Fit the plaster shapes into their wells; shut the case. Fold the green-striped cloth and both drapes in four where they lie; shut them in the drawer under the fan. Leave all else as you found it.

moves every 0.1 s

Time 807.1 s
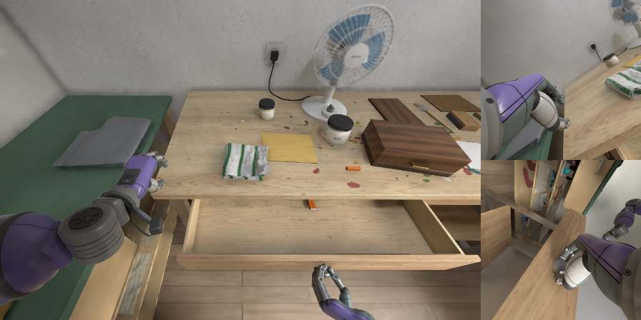C549 R562650272500516599400500500012t515533623i522566625m505552624r487555621e616572220 L448598322500583556500556417031t515477625i521430625m504430625r488429621e382556241 E500549

R500500492
R500500492
R500500491
R500500491
R500500491
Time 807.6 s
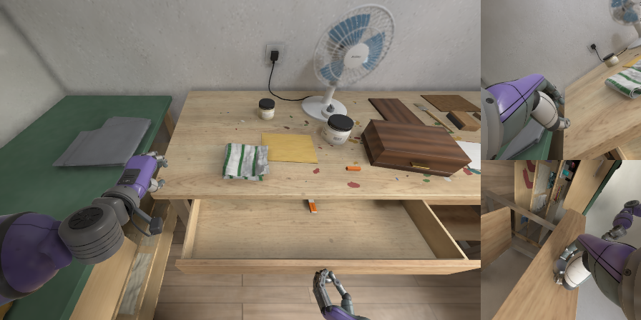C549 R562650269501516599400500500012t515533623i522566625m505552624r487555621e616572219 L448598322500583556500556417031t515477625i521430625m504430625r488429621e382556241 E500549

R500500492
R500500492
R500500491
R500500491
R500500491
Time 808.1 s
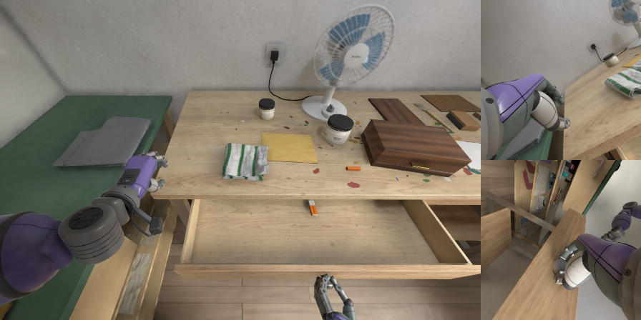C549 R562650266501516599400500500012t515533623i522566625m505552624r487555621e616572218 L448598322500583556500556417031t515477625i521430625m504430625r488429621e382556241 E500549

R500500491
R500500491
R500500491
R500500492
R500500492
